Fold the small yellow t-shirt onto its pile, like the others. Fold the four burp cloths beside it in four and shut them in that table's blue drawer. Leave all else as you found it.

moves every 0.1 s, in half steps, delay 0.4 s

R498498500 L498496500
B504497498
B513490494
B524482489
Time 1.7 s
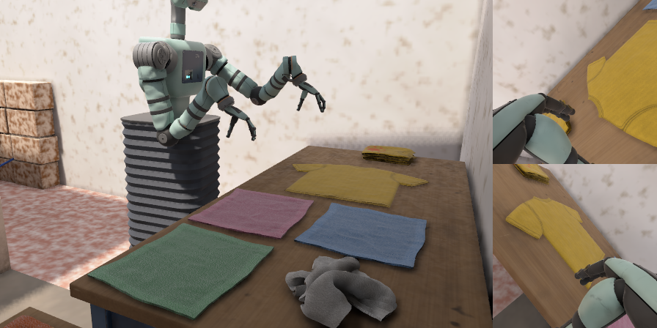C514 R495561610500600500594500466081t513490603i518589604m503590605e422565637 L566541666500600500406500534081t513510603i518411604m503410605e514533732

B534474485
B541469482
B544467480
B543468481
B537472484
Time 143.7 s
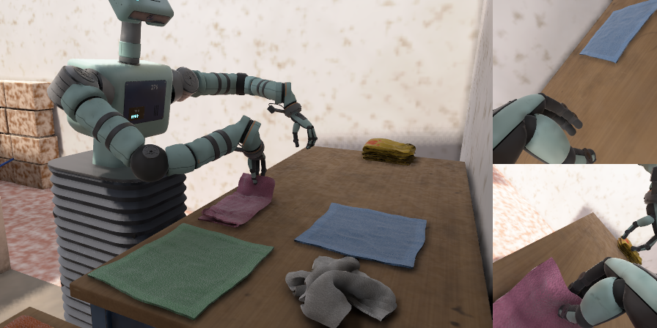C514 R509583547503600505543494590005t513528605i518546606m503547606e441554482 L550565596500600500419500559030t512482605i517439606m503439605e493516673

R487472481503500497500
R485466475505500497500
R484466471506500499500
R484468471506500499500
R482468471506500499500
R482470470505500497500
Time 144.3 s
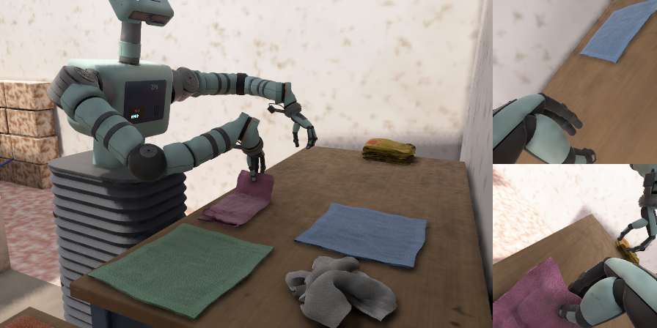C514 R508580545504600507543492590005t513528605i518546606m503547606e440553479 L550565596500600500419500559030t512482605i517439606m503439605e493516673

R483472467507500496500
R483474467508500498500e479504481
R481476466506500499500
R480480464507500496500
R480486462507500496500
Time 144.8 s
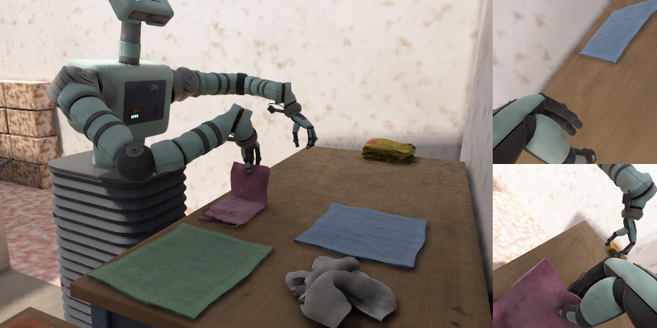C514 R504571537506599512543486589005t513528605i518546606m503547606e435551471 L550565596500600500419500559030t512482605i517439606m503439605e492516673

R478490460507500496500
R478496460508500498500
R479500460508500498500
R479506460507500496500
R480512462507500496500
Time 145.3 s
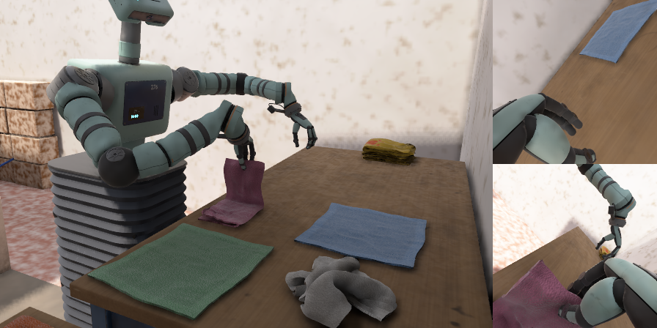C514 R499566528510598519543479588005t513528605i518546606m503547606e427552464 L550565596500600500419500559030t512482605i517439606m503439605e492516673

R480516464507500496500
R481518466507498496500
R481522468506498499500
R484526469506500499500
R484526471505500497500
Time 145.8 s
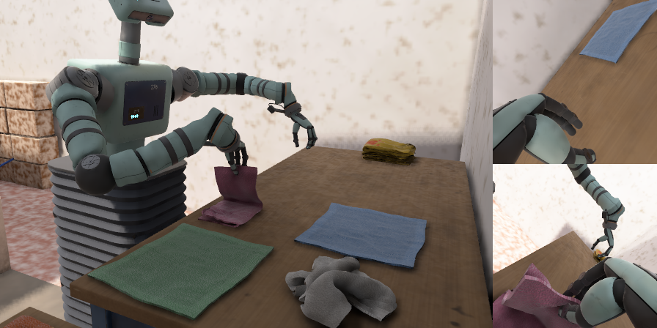C514 R494568517513596526542471586005t513528605i518546606m503547606e417555459 L550565596500600500419500559030t512482605i517439606m503439605e492516673

R485526473505500497500
R485530473
R485532475504500499500
R486532477505500497500e479522514
R486532477
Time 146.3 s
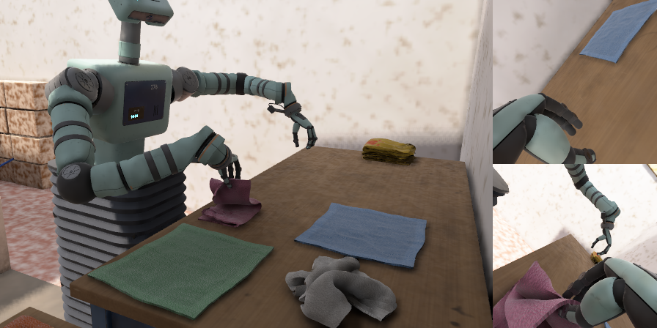C514 R490574508515594532540465584005t513529604i518546606m503547606e407560458 L550565596500600500419500559030t512482605i517439606m503439605e492516673

R489528480504500499500
R492526484504500499500
R493520487
R492514492501500498500
R495504495
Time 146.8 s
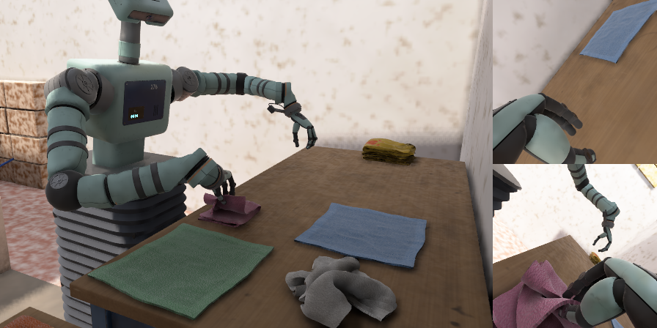C514 R486584502517592536540460583005t513529604i518546606m503547606e400565460 L550565596500600500419500559030t512482605i517439606m503439605e492516673

hold
hold
hold
Rt500501500i499499500m500500499
Rt500496500i500505500m500506500
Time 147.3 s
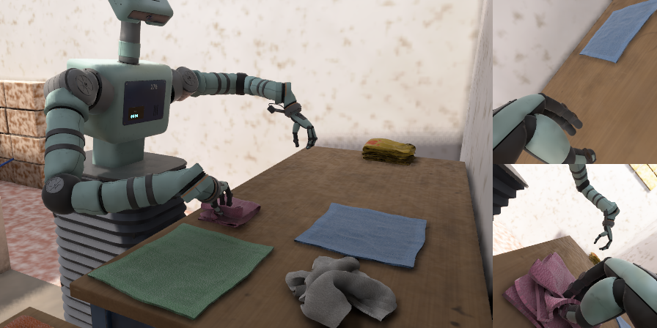C514 R485589499519590538539457582005t513528604i518546606m503547606e398567461 L550565596500600500419500559030t512482605i517439606m503439605e493516673

Rt500492500i500511500m500512500
Rt500491500i500513499m500513500
R498498500t500492500
Rt500496500
hold
hold
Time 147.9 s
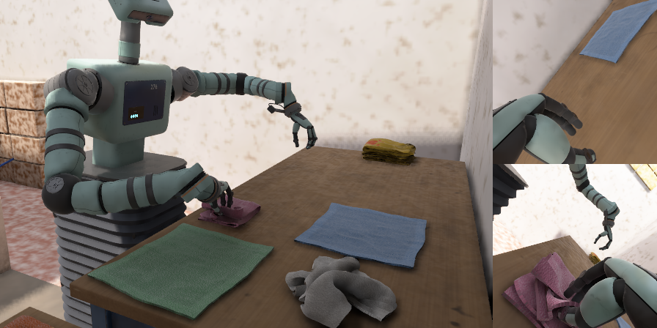C514 R485589498519591538539458582013t513525605i518550606m503552606e398567461 L550565596500600500419500559030t512482605i517439606m503439605e493516673

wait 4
R497496497499500502500
R494494491493500504500
R490494486489500505500
R490496484483500506500
R489498482482500509500
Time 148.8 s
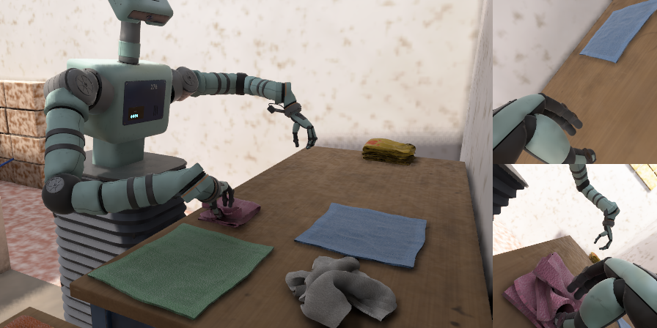C514 R485589498518591538539458582030t513518605i518560605m503561605e398567461 L550565596500600500419500559030t512482605i517439606m503439605e493516673

R490498484480500509500
R489496482480500509500
R488496478480500509500
R488494476480500509500
R485494475480500511500
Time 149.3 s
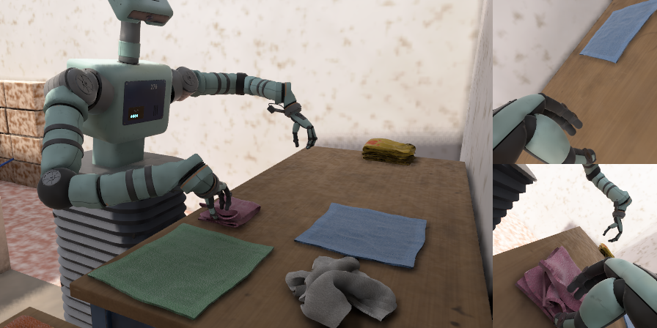C514 R483589494512596525542472587030t513518605i518560605m503561605e398563457 L550565596500600500419500559030t512482605i517439606m503439605e493516673

R486490479484502508500
R490488484489502505500
R493482489495502503500
R494476493497506503500
R494472493496510501500
